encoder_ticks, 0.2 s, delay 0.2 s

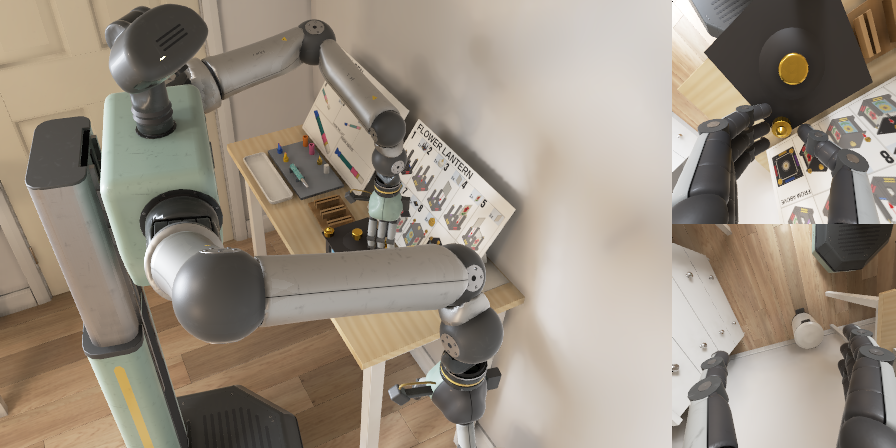R joints -5 127 -3 105 -70 33 22, 413 -531 354, 0 0 -100, 0 100 0, 126, tips 0 -75 145, 23 74 147, 0 74 147, -23 74 147. L joints 99 22 -111 99 -70 6 48, 513 86 158, 0 -1 -100, 47 88 -1, 31, tips 0 25 145, 23 -23 147, 0 -24 146, -23 -24 146. Torso joints 759. Base. Camera 135 -968 1209, 18 72 -67, 97 -24 0
1989,3492,2009,3244,1253,2422,2296,126,0,-75,145,23,74,147,0,74,147,-23,74,147,3178,2299,783,3175,1247,2116,2597,31,0,25,145,23,-23,147,0,-24,146,-23,-24,146,759,0,0,2048

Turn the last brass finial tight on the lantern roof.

1989,3491,2009,3244,1254,2421,2296,126,0,-75,145,23,74,147,0,74,147,-23,74,147,3165,2298,788,3185,1251,2094,3188,32,0,25,145,23,-23,147,0,-24,146,-23,-23,146,760,0,0,2048
